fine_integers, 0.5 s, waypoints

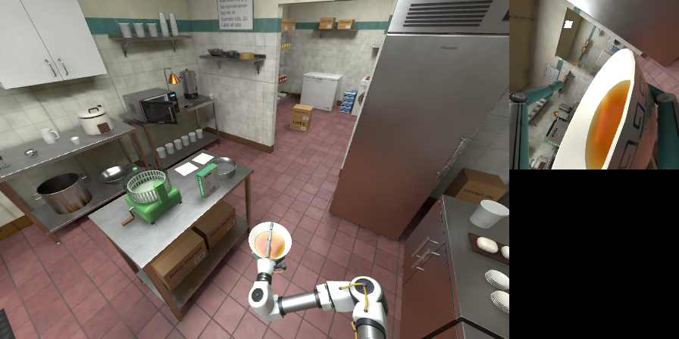R 692 -83 161, 98 -19 -5, -4 1 -100, 139, tips 0 -76 199, 66 38 199, -66 38 199. Base. Head 0 36. Camera 116 -6 984, 81 0 -59, 0 -100 0
69181,-8305,16130,-11404,13878,-13242,13930,0,-7604,19923,6589,3829,19942,-6576,3790,19884,0,0,0,2,6300

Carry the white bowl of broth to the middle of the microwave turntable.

69139,-8328,16235,-11435,13917,-13216,12444,0,-7663,19918,6173,3442,20090,-6087,3395,20083,3248,-1141,-126,2,6300
